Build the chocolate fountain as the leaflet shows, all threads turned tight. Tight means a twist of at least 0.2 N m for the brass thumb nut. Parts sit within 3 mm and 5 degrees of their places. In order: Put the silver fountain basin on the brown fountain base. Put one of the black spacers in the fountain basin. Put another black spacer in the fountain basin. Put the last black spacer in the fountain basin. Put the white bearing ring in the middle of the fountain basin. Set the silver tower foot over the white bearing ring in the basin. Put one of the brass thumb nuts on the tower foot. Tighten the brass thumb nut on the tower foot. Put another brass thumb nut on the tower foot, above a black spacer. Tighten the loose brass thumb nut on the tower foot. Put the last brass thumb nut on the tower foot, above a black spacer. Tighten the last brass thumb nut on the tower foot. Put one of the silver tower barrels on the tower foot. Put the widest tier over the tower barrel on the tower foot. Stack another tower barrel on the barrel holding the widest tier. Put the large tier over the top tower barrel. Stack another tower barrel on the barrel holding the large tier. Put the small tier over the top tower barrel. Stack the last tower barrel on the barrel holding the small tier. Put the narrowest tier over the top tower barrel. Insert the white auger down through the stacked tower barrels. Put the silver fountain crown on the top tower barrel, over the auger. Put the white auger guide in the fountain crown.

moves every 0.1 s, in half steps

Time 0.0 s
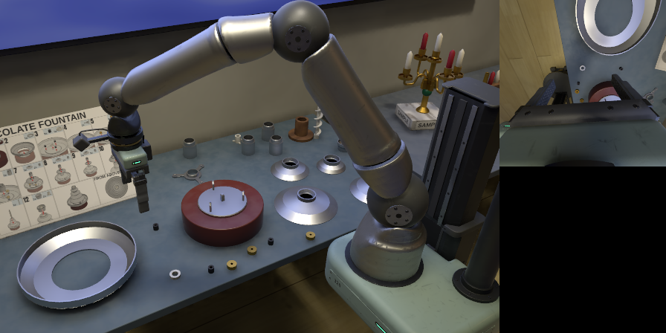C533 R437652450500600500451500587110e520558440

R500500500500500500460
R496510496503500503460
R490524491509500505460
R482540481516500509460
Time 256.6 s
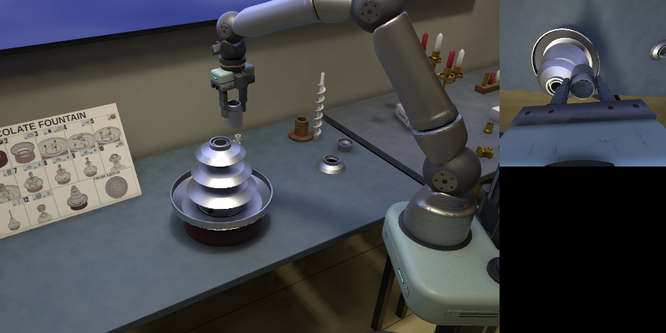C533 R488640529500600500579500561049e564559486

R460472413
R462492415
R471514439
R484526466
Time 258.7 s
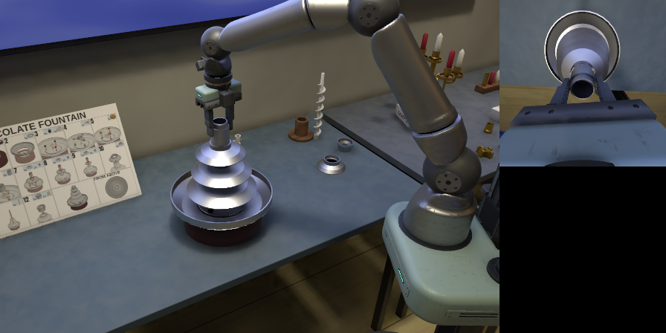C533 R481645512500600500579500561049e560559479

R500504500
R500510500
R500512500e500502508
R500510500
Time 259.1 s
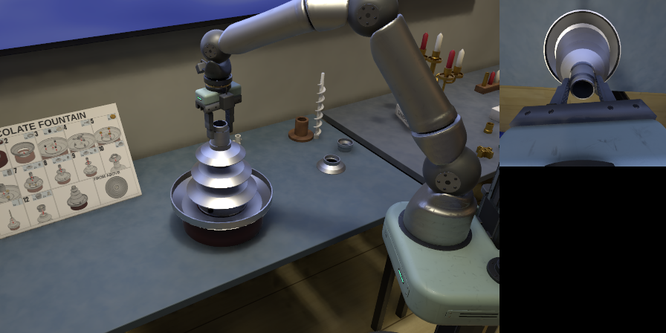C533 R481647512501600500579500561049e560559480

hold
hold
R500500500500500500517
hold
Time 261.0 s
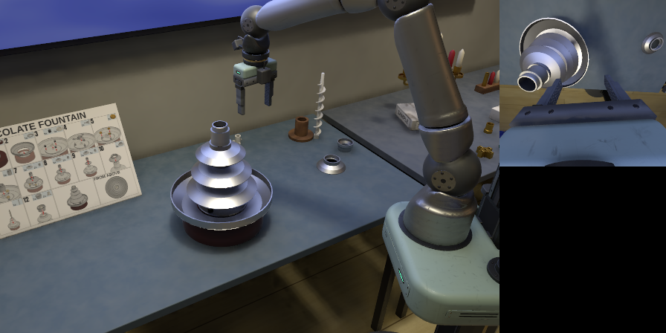C533 R506640532500600500579500561082e575552482

R567562554
R565562552
R565562554
R565562554
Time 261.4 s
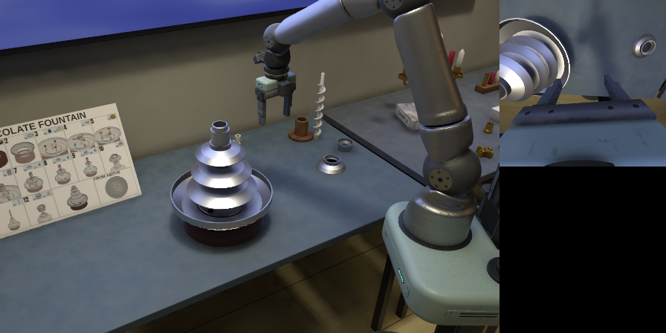C533 R520654544500600500579500561082e577553488

R565562552
R565562552502500500500
R565562554
R565562554
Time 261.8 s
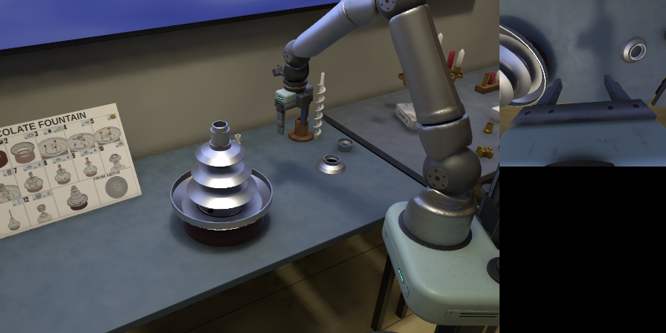C533 R535667556500600500579500561082e578557496

R563562553
R563562551e516528554
R565562552e520530555
R565562554
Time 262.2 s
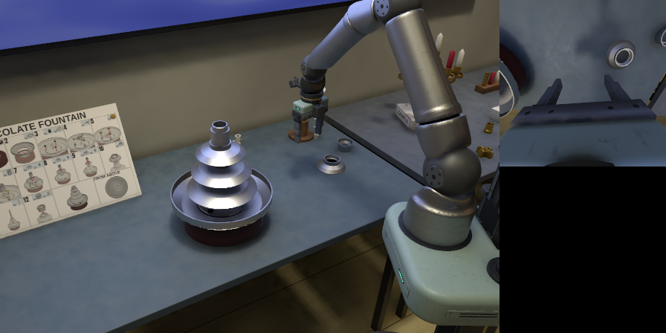C533 R549682568500600500579500561082e581563508

R563562553
R565562554
R565562552
R562560549
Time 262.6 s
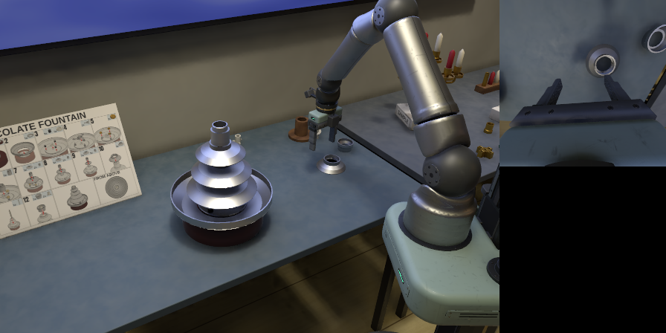C533 R562694578500600500579500561082e585572520

R556558546
R542548535
R526536522
R512520511
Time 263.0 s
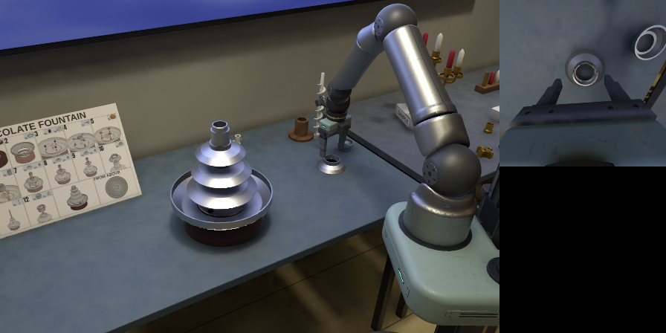C533 R573706587500600500579500561082e589580529

hold
hold
hold
hold
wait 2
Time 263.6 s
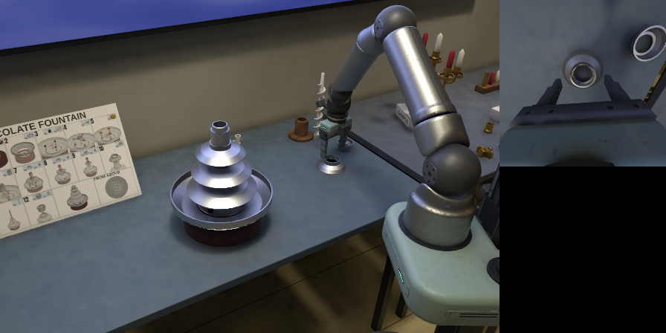C533 R573707588500600500579500561082e589581529

R500518500
R500534498
R500538500
R502532500
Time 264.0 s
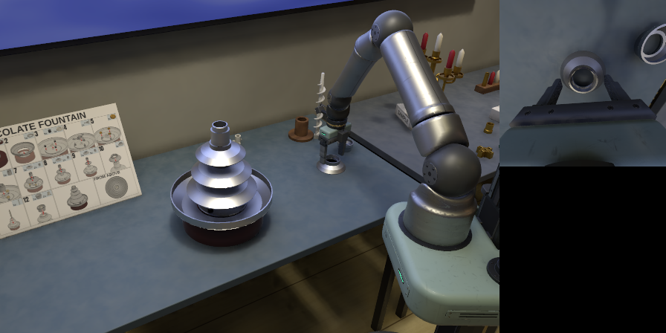C533 R573714588500600500579500561082e588585532

R502518500
R500506500
hold
hold
R500500500500500502462
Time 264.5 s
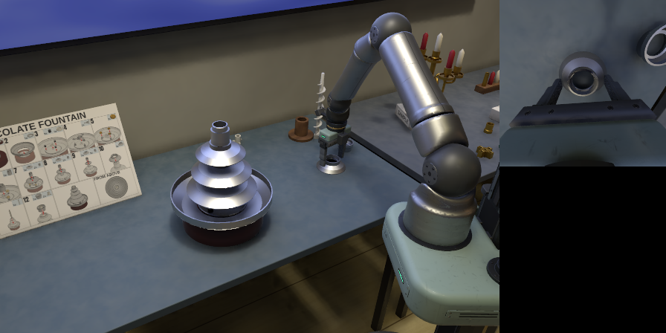C533 R574715588500600500579500561082e588586533

hold
hold
hold
hold
hold
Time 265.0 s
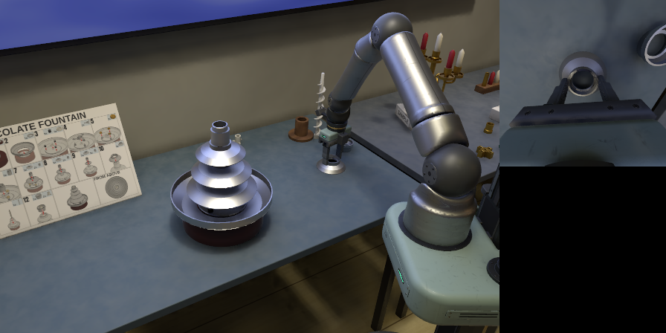C533 R574715588499600500579500561057e589586533

R496480497
R491458494
R479442482
R463434470
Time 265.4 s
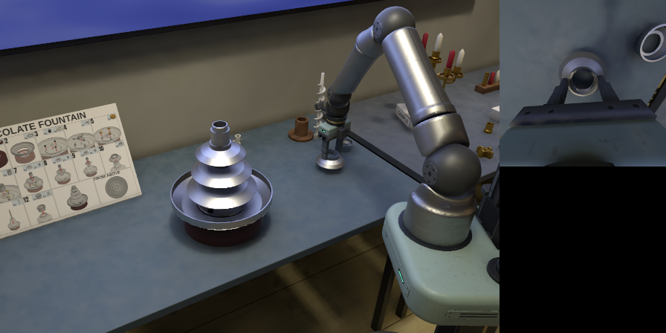C533 R571708586499600500579500561057e588580528

R451430460
R442430452
R439434449
R438434451
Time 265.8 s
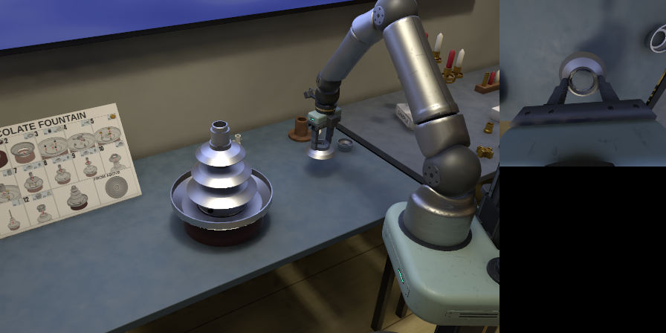C533 R559692576499600501579500561057e583569516

R438434451
R439434449
R439434449
R438436451
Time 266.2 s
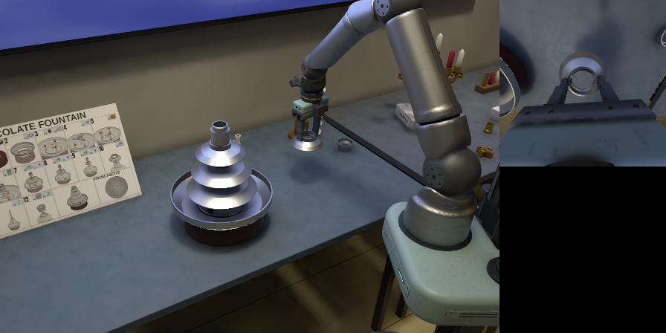C533 R545677565499600501579500561057e580561504

R438436451
R438434451
R439434449
R439434449
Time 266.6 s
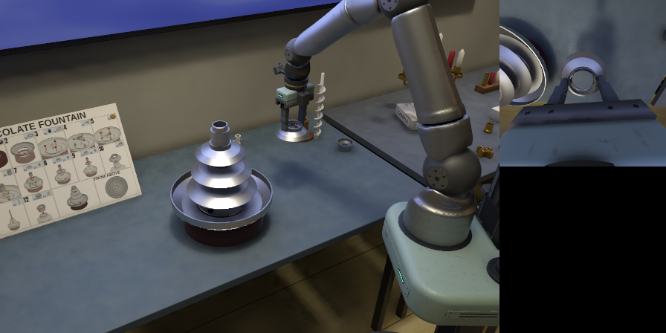C533 R533664555499600500579500561057e579555493

R438434451
R438436451
R436434451
R439434449
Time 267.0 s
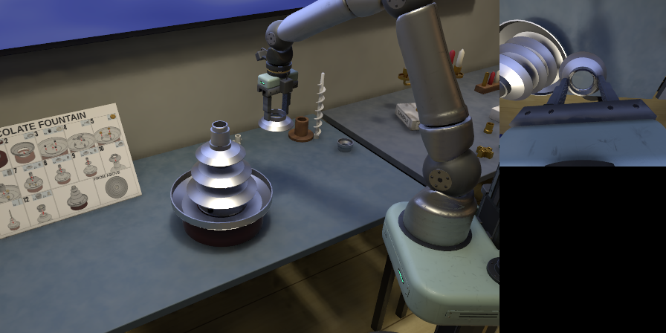C533 R518648542499600500579500561057e578552485

R439434449
R438436451
R438436451
R437440449
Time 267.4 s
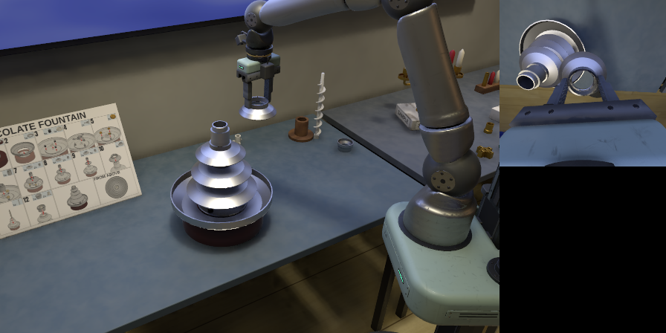C533 R504633531499600500579500561057e576552480

R432456444
R426476440
R424494440
R430508443
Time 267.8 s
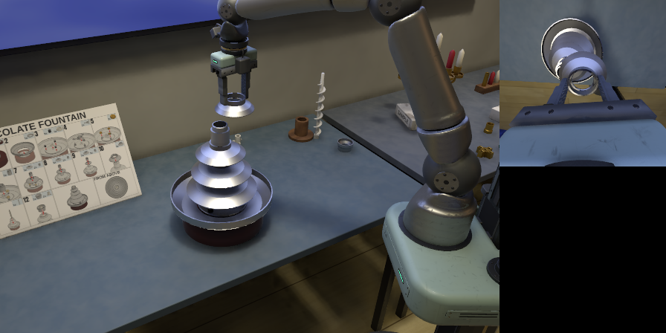C533 R488627518500600500579500561057e568554478

R451520460
R474528478e482510507
R489518492
R498506500
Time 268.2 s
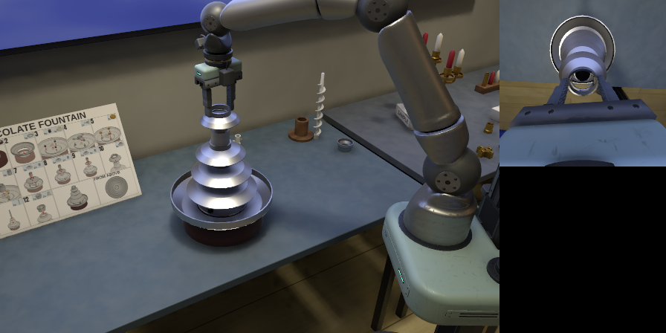C533 R481632512499600500579500561057e564557478

hold
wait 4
R500500500
hold
hold
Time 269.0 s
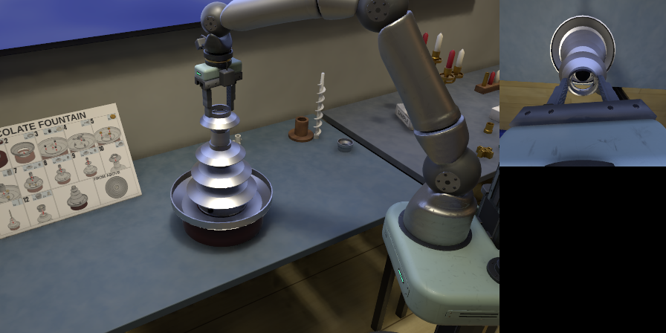C533 R481632512499600500579500561057e564557478

R500508500
R500516500
R500522500
R500526500
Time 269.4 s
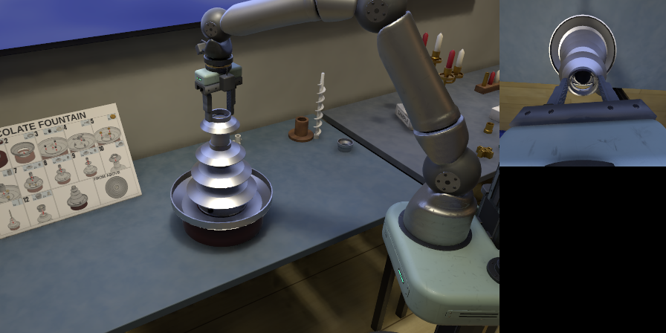C533 R481635512499600500579500561057e563557479

R500530500
R500530500
R500524500
R500518500
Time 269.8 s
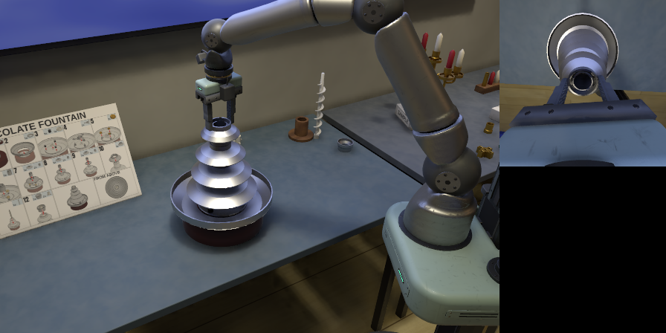C533 R481641512499600500579500561057e562558479

R500510500
hold
hold
R500502500500500500517
hold
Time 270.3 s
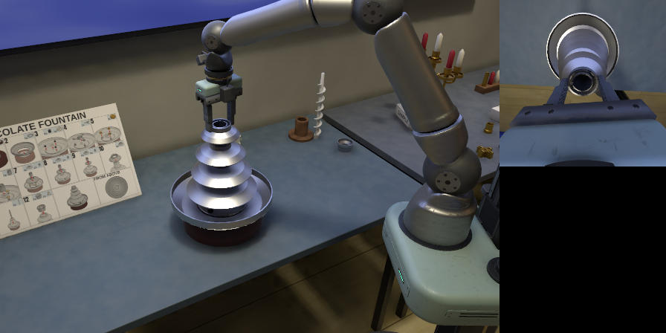C533 R481642512499600500579500561071e562558479

hold
hold
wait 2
R500480500
R503458505
